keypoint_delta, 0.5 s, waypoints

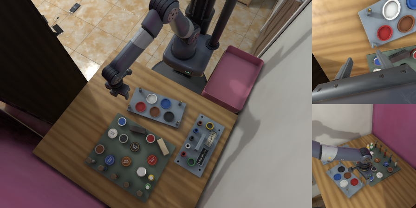R -178 963 405, 0 100 1, 90 0 -44, 66. Base. Camera 1116, 1 94 34, 100 -1 0

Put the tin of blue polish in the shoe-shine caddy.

R497585384499500498500500499 B500500500
